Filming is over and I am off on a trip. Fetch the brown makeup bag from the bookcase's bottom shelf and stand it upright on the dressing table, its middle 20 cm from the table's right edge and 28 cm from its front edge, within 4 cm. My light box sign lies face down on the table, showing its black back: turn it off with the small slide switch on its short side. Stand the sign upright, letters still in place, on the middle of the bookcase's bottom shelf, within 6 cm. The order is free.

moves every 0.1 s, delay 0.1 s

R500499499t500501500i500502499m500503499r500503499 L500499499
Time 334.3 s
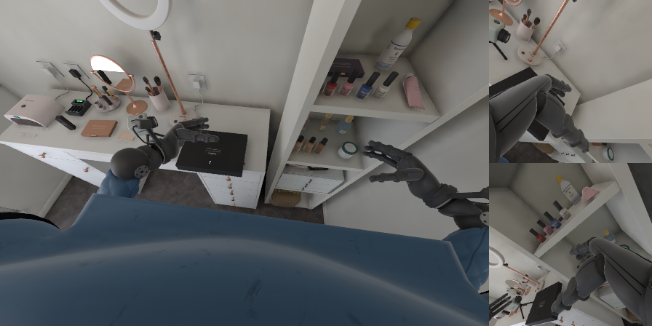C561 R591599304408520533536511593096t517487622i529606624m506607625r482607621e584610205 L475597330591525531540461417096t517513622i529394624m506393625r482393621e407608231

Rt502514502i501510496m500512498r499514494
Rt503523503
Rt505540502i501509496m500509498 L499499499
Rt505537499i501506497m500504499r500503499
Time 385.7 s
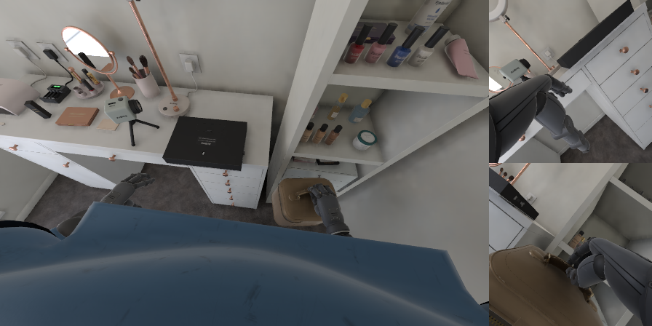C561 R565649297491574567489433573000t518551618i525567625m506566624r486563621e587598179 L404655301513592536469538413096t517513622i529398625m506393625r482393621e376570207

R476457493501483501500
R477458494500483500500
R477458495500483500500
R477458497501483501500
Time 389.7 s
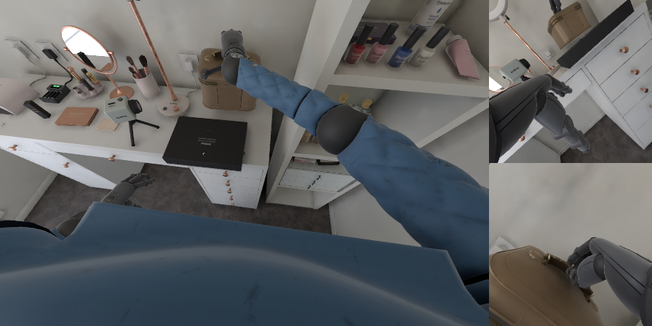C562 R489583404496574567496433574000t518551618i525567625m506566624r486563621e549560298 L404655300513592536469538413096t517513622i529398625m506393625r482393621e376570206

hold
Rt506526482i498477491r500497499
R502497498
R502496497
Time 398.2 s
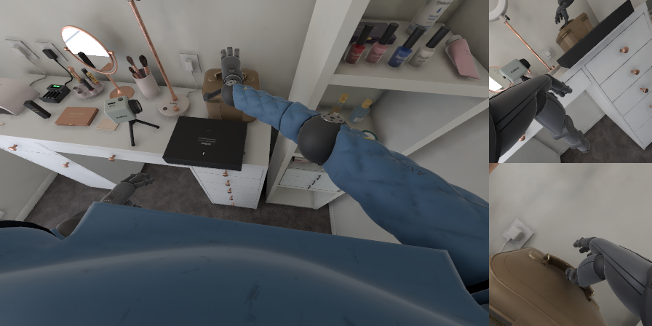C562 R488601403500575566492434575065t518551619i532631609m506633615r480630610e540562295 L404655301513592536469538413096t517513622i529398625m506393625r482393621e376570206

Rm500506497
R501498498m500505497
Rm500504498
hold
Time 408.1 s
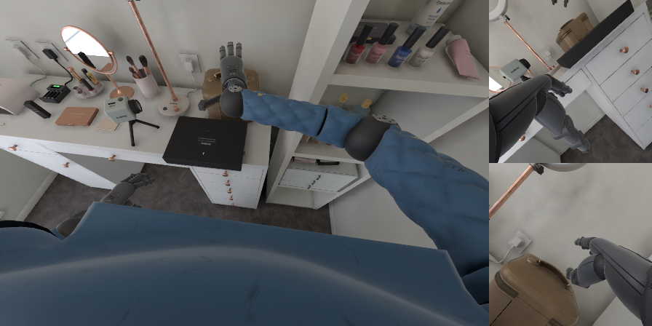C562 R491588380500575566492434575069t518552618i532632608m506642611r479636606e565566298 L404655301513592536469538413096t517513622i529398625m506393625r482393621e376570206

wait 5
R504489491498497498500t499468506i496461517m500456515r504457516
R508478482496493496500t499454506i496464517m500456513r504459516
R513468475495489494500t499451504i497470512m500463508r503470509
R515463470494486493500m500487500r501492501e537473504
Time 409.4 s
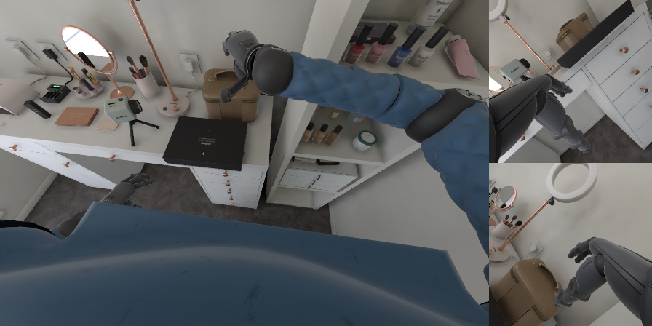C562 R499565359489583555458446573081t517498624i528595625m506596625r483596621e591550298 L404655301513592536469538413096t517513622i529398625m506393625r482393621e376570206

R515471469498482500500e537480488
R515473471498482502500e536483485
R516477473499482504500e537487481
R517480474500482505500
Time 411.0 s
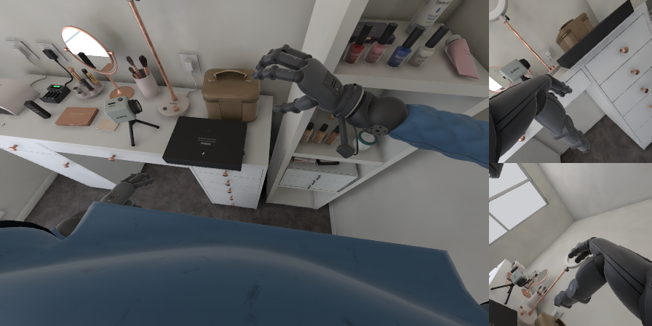C561 R515562325423544546455411509081t517498623i528595625m506596625r483596621e630558265 L404655301513592536469538413096t517513622i529398625m506393625r482393621e376570207

R478527487510507512500e475564488
R473526486510510512500e468564486
R469525486508511512500e461562484
R466524486508512512500e455556483
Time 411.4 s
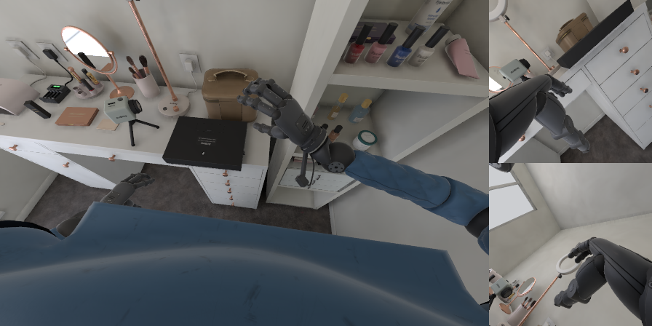C561 R504573320424522561473404501081t517498623i528595625m506596625r483596621e616585259 L404655301513592536469538413096t517513622i529398625m506393625r482393621e376570207

R463522486508513511500e450549484
R461520485507513510500e447541486
R460519485507513510500
R459518485507513511500
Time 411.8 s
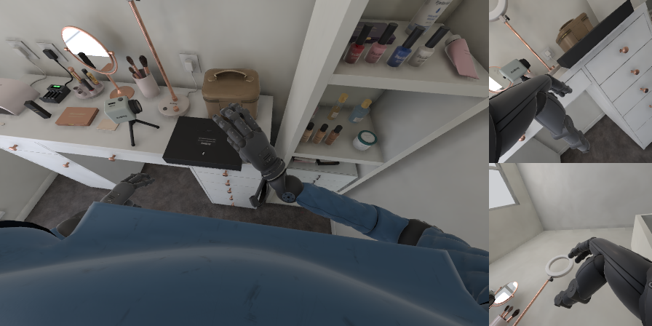C561 R487582315435502576488401493081t517498623i528595625m506596625r483596621e593604252 L404655301513592536469538413096t517513622i529398625m506393625r482393621e376570207

R461515485506512510500e444520492
R468511487505510507500e453511497
R479506492504506504500
R492502496
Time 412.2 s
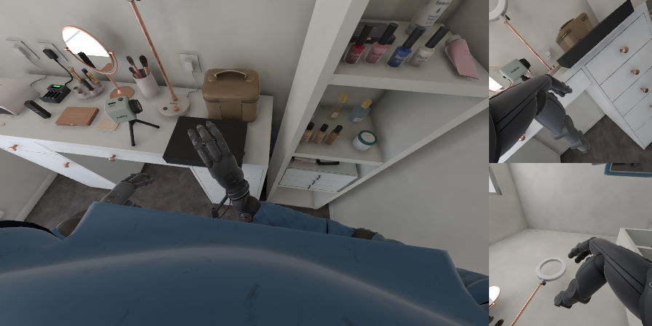C561 R474587311448489585498401486081t517498623i528595625m506596625r483596621e573610250 L404655301513592536469538413096t517513622i529398625m506393625r482393621e376570207

hold
R502499499500500500500
hold
hold
hold
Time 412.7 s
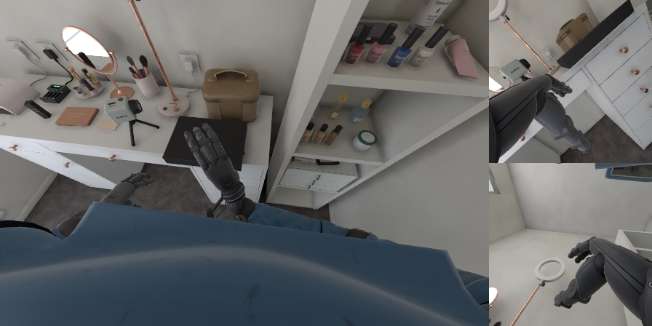C561 R473587310448488585499401486081t517498623i528595625m506596625r483596621e572610250 L404655301513592536469538413096t517513622i529398625m506393625r482393621e376570207

hold
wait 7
R501500499e498503497 L501500499
R501505499e496509491 L501504499e500505501
R500510499499500500500e495516487 L501509499e500509502
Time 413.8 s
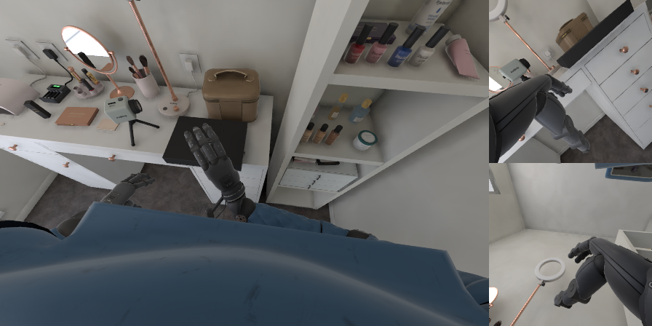C561 R473588310448488585499401486081t517498623i528595625m506596625r483596621e572611248 L404655301513592536469538413096t517513622i529398625m506393625r482393621e376570207

R500514499e494521488 L500514499e500514502
R501518499e495524489 L500519499e501518502
R501523500e495525490 L500523499e502521503
R501525500e494525491 L501524499500500500500e503522504
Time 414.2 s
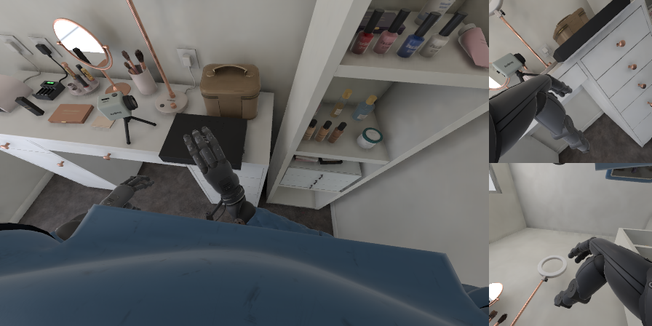C561 R473589308448489585499401487081t517498623i528595625m506596625r483596621e569613240 L404656298513593536469538413096t517513622i529398625m506393625r482393621e376570205

R501522499e496524493 L501521499e502520503
R501519499e497523495 L501519499e502518502
R501519499e497522496 L501518499e502518502
R501519499e497522497 L501519500e502518503
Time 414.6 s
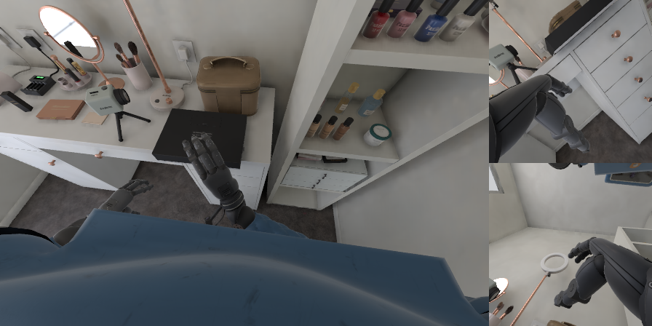C561 R472589305448489585499401487081t517498623i528595625m506596625r483596621e567614234 L403657294513593535469538413096t517513622i529398625m506393625r482393621e377569203

R501518499e498522497 L501518500e501517503
R501519499e498522497 L500519499e501518503
R501518499e498522497 L500518499e502517502
R500518499e497522497 L501519499499500500500e502518503
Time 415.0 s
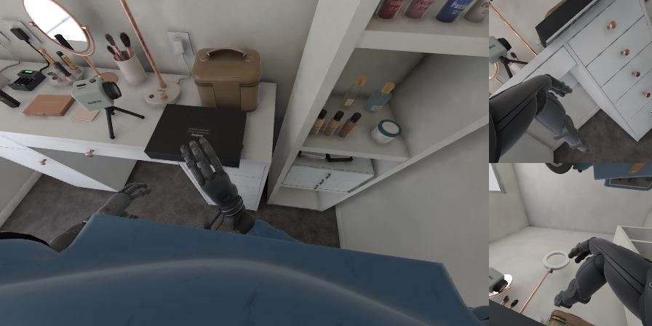C561 R472589301448489585499401487081t517498623i528595625m506596625r483596621e566615229 L403657290513593536469538413096t517513622i529398625m506393625r482393621e377568200

R500519499e497522497 L501519499e502518503
R501520499e498522497 L500519499e502518503
R501520499e498522498 L500519499e502518503
R501519499e498522498 L501519499e502518503
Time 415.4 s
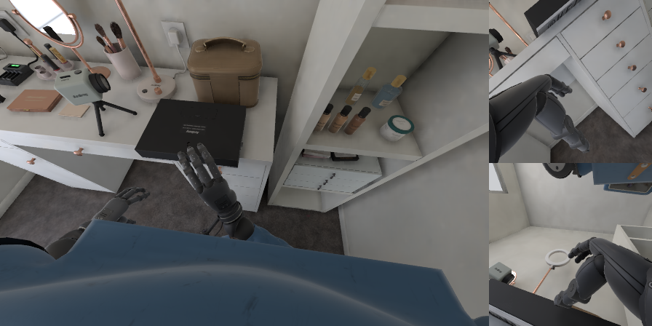C561 R471589296448489585499401487081t517498623i528595625m506596625r483596621e565615223 L402656286513593535469537412096t517513622i529398625m506393625r482393621e378566197

R501519499e498522498 L501519500e502518504
R501519498e498521498 L500519500e502518504
R500519498e498520497 L500519499e503518504
R500518499e497520497 L501518499e503517504
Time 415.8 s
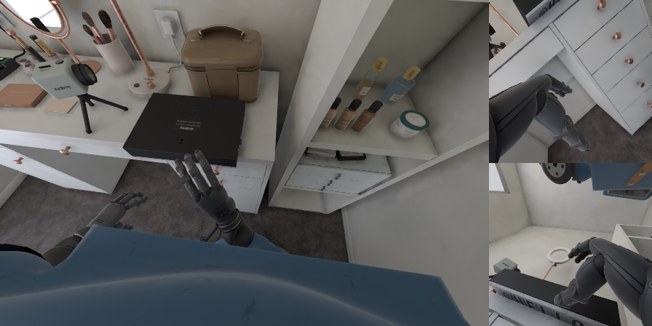C562 R470588291448489585499401487081t517498623i528595625m506596625r483596621e563615217 L401656281513593535469537413096t517513622i529398625m506393625r482393621e378565193

R501517499e497520497 L501517500501500500500e502517504
R501515499e497520496 L500515500e502515503
R501511499e497518496 L500511499e502511502
R501506498e496511496 L501505499e501507501
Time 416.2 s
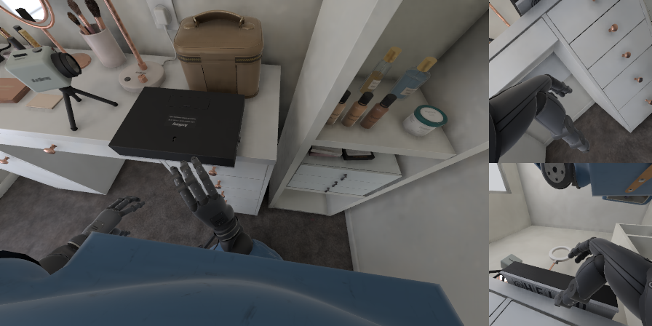C562 R470586286448489585499401487081t517498623i528595625m506596625r483596621e562614210 L401654276513593535469538413096t517513622i529398625m506393625r482393621e379561189

Re497503497 L501501500e500503501
Le500502501
R500499499
hold
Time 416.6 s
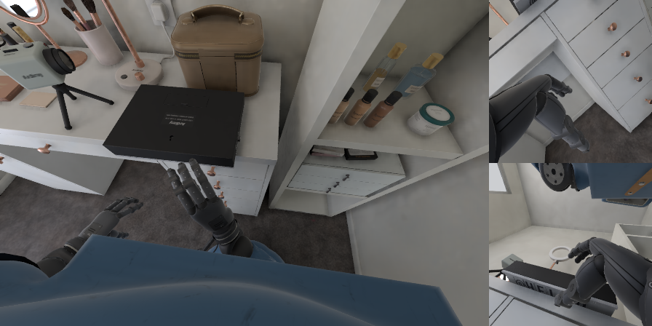C562 R470585285448489585498401486081t517498623i528595625m506596625r483596621e561614208 L401653276513593535469538413096t517513622i529398625m506393625r482393621e379561189

hold
hold
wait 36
Re502500505
Re508501515
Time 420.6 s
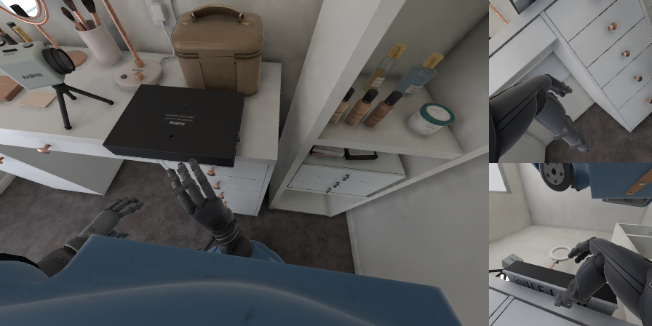C562 R470586285448489585499401487081t517498623i528595625m506596625r483596621e561614209 L401653276513593535469538413096t517513622i529398625m506393625r482393621e379561189

R501499499501500500500e513502524
Re514501527
Re513500528
Re512499529
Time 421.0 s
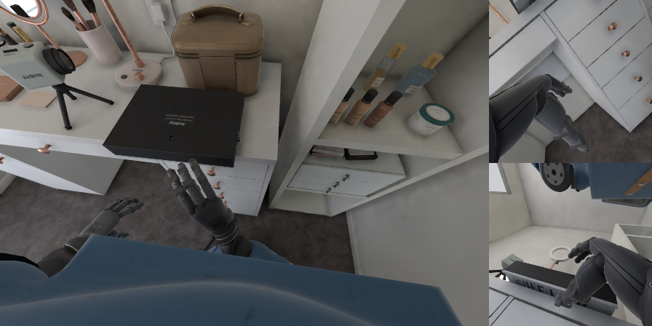C562 R470586285448489585499401486081t517498623i528595625m506596625r483596621e567614220 L401653276513593535469538413096t517513622i529398625m506393625r482393621e379561189

Re511497531
Re509495532
Re508494533
Re506493534
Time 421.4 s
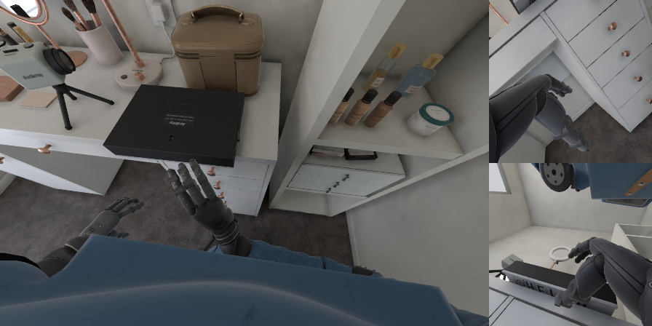C562 R470586285448489585499401486081t517498623i528595625m506596625r483596621e572613233 L401654276513593535469538413096t517513622i529398625m506393625r482393621e379561189

R500498500e504491534
R496499504501503501500e493494524
R490499510502507501500e481499510
R486499514503509501500
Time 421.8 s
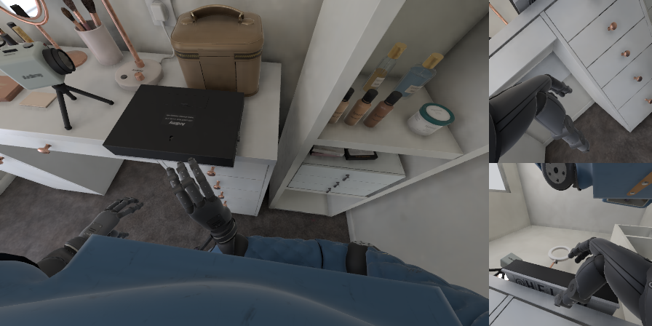C562 R467586288453487587499401485081t517498623i528595625m506596625r483596621e569610243 L401653276513593535469538413096t517513622i529398625m506393625r482393621e379561189

R485499515504509501500
R487499516503508501500
R491499517501507501500
R494499516500505501500
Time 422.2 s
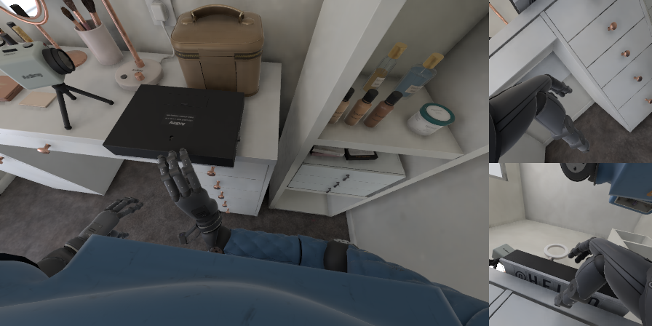C562 R462586296464483592498402481081t517498623i528595625m506596625r483596621e557610244 L401653276513593535469538413096t517513622i529398625m506393625r482393621e379561189

R496499514500504500500
R497499511500503500500
R497499508500502501500
R499498505
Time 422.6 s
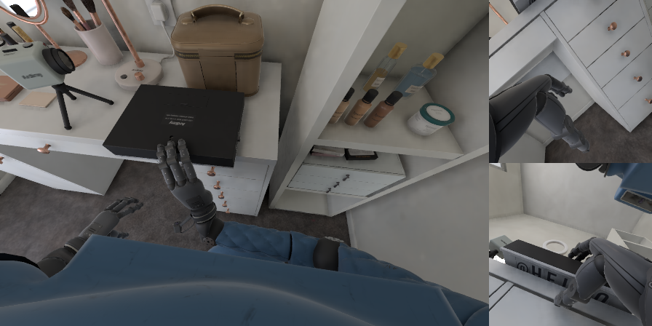C562 R460586301469482593498402481081t517498623i528595625m506596625r483596621e553609245 L401653276513593535469538413096t517513622i529398625m506393625r482393621e379561189

hold
hold
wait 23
Rt500506500i500496500m500496500r500496500
Rm500495500
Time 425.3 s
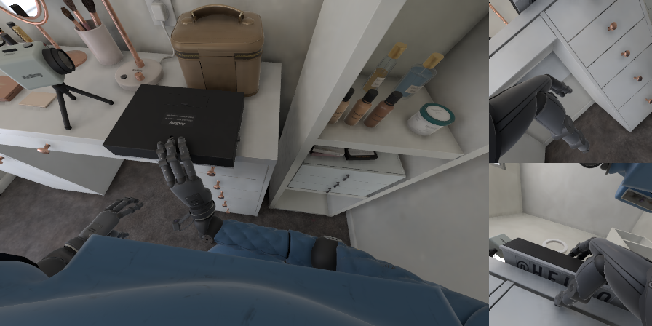C562 R460586302469482593498402481079t517499623i528594625m506595625r483595621e552609245 L401653276513593535469538413096t517513622i529398625m506393625r482393621e379561189

Rt500506500i500496500r500496500
Rt500506500i500496500m500495500r500496500
Rt500501500i500496500m500495500r500496500
Ri500501500m500495500r500496500
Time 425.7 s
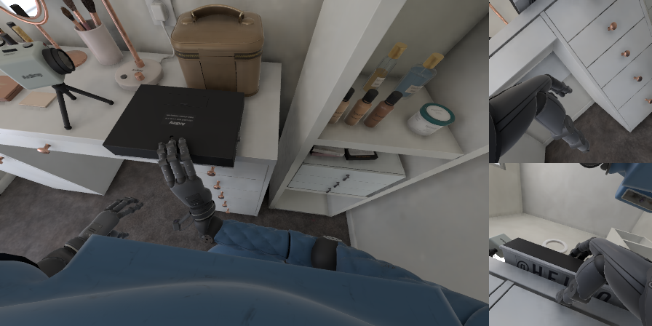C562 R460586302469482593498402481070t517503623i528590625m506589625r484589621e552609245 L401653276513593535469538413096t517513622i529398625m506393625r482393621e379561189

Rt500504501i500499500m500500499r500495500
Rt501517500i499492500m500497499
Rt502533497i499483500m500493499
Rt503547490i498475498m500487499r500494500
hold
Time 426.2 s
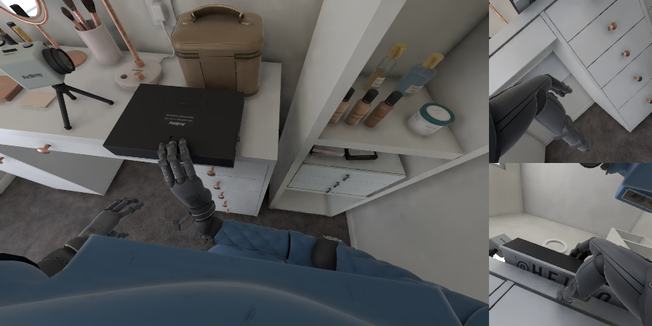C562 R460585301469482593499402481042t518526623i527585625m506584624r484585621e552609246 L401653276513593535469538413096t517513622i529398625m506393625r482393621e379561189

Rt503531488i498471494m500482497r500494499
R501501500i498470494m500481497r500494499
hold
Rt503532487r500494500
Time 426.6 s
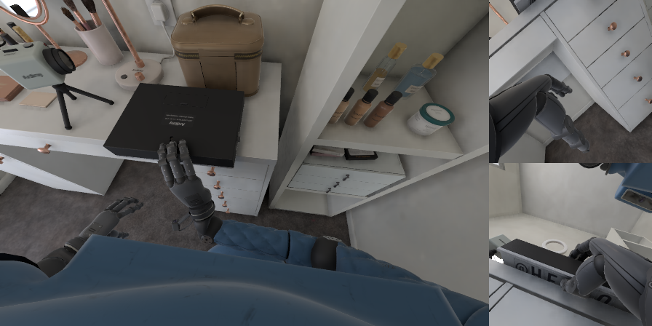C561 R460585301469482593499402481040t517526623i527583625m506582625r484582621e552609246 L401653276513593535469538413096t517513622i529398625m506393625r482393621e379561189

hold
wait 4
R501496499
R501490497e502499502
R500487494t504534486i498474495m500485497r500495499e502499502
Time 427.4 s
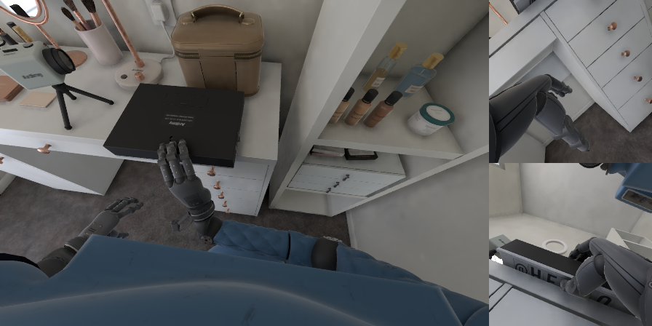C562 R460584301469483594498402482040t517523623i527581625m506580625r484580621e553609245 L401653276513593535469538413096t517513622i529398625m506393625r482393621e379561189

R500484492
R500483493
R500483495
R501488496
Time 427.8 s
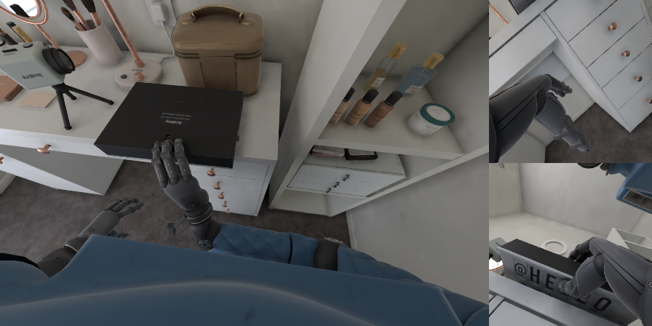C562 R460578298469484594498402483040t518522623i527580625m506579625r485578621e553609244 L401653276513593535469538413096t517513622i529398625m506393625r482393621e379561188

hold
hold
R500497499503500500500
R500497499504500500500
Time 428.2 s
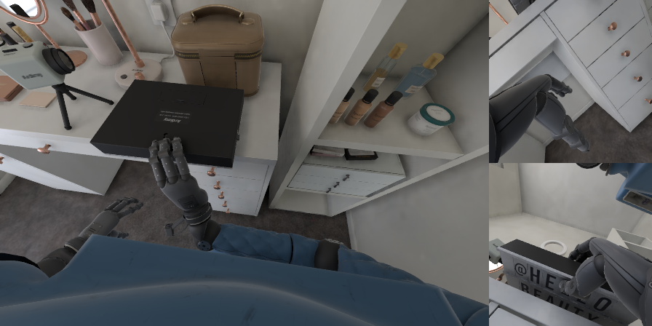C562 R460577298469484594498402482040t518522623i527580625m506579625r485578621e553609244 L401653276513593535469538413096t517513622i529398625m506393625r482393621e379561188

hold
hold
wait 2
R501497499503500500500
hold
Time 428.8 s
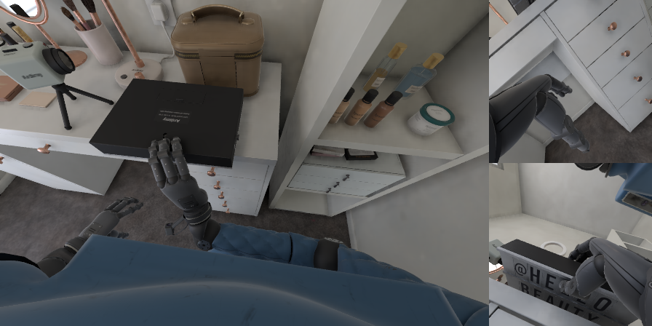C562 R460577298469483593498402481040t518522623i527580625m506579625r485578621e553609244 L401653276513593535469538413096t517513622i529398625m506393625r482393621e379561188

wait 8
Rt502536486i499477495m500488496r500498500
hold
hold
hold
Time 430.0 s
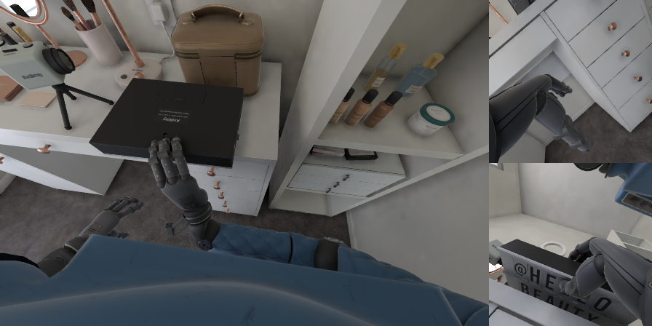C562 R460577298469482593498402481040t518522623i527580625m506579625r485578621e553609245 L401653276513593535469538413096t517513622i529398625m506393625r482393621e379561188

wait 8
L500498499
R501495499 L500495499501500500500
R501490499e500491501 L501490500e498495500
R500484499503500499500t501536486i499477495r499498500e499483500 L501486500e497490499
R500479498e499477500 L501481499e497487498
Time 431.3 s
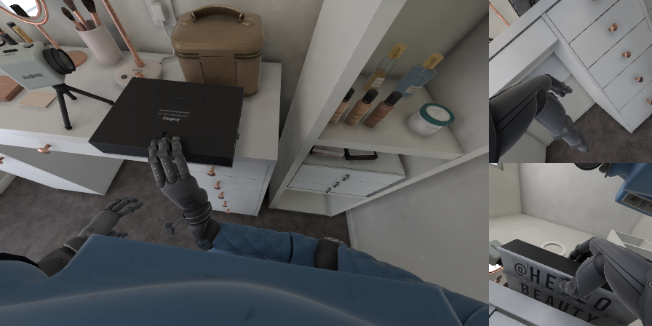C562 R460577299469482593498402480040t518522623i527580625m506579624r485578621e553608245 L401653277513592536469538413096t517513622i529398625m506393625r482393621e379560189

R501476498e499476500 L500478499e497484497
R501473499e499475500 L500474499e496480497
R501472499e499475500 L501473499e495480497
R501473499e499475500 L501474499501500500500e496481497
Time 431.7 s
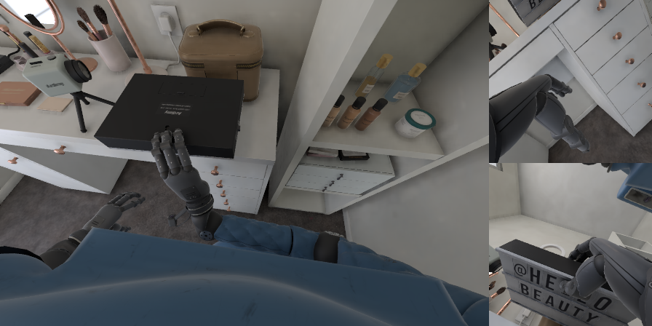C562 R461576304469482593498402480040t517522623i527580625m506579624r485579621e554607249 L402652282513592536469538413096t517513622i529398625m506393625r482393621e378561192

R501476499e499475501 L501476500e497483498
R501477499e499475501 L500478500e497483498
R501477499e499475500 L500478500e497483498
R501476499e498475500 L501477499e497482498
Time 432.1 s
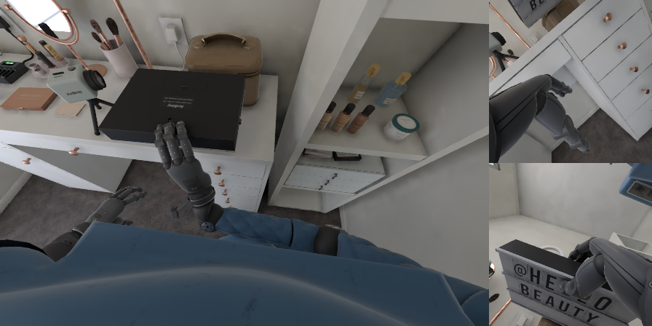C562 R461576309469482593498402480040t517522623i527580625m506579624r485579621e554606252 L402652287513592537469539413096t517513622i529398625m506393625r482393621e377563195

R501478499e498475500 L501479499e497483499
R501477499e498475500 L501479499e497483499
R501476499e499475500 L500477499e497482499
R501476499e498475501 L500477499e497481498
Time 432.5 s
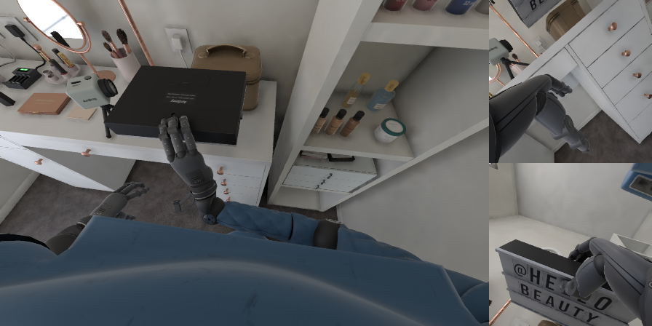C562 R462576313469482593498402480040t517522623i527580625m506579624r485579621e554605255 L403653291513592537469539413096t517513622i529398625m506393625r482393621e377565198

R501477499e498475501 L501478499e497482499
R501477499e498475500 L501478499e497482499
R501476499e498475500 L501477499e497481499
R501477499t503535487i499478495r499497500e498475500 L501479499e498482499
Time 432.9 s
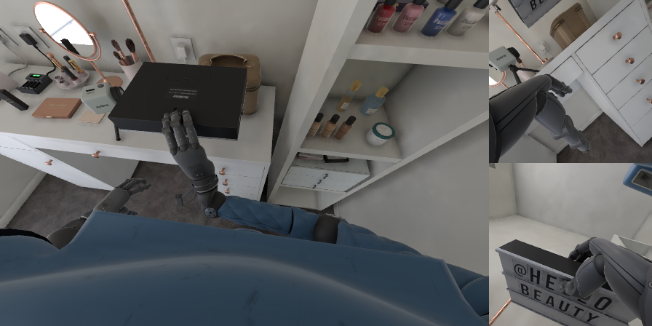C562 R463577317469482593498402480040t517522623i527580625m506579624r485579621e555605258 L404653295513592537469539413096t517513622i529398625m506393625r482393621e376566201

R501477499i499478495r499497500e498475500 L500478499499500500500e498482499
R501477499i499478495r499497500e498475501 L500478499e497481499
R501477499i499478495r499497500e498476501 L501478499e497481500
R501479499i499478495r499497500e498477500 L501480499e498482500
